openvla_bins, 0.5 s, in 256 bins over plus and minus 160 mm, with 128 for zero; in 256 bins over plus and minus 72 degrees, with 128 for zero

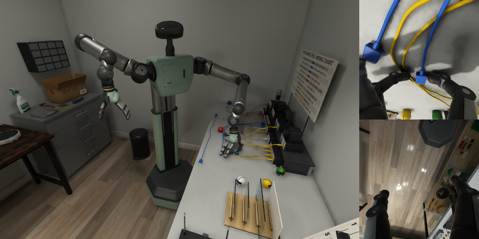R -360 -20 952, 2 88 47, 100 -6 6, 126, tips 0 -75 145, 23 74 147, 0 74 147, -23 74 147. L 382 232 1182, 11 97 20, 90 -19 38, 31, tips 0 25 128, 23 -103 129, 0 -23 130, -23 -103 129. Base. Camera 764, -2 -89 -46

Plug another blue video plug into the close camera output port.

128 128 128 128 128 128 255 128 128 128 128 128 128 128 128 128 128 128 128 128 128 128 128 128 128 45 128 123 128 128 128 128 128 131 128 128 128 128 128 128 128
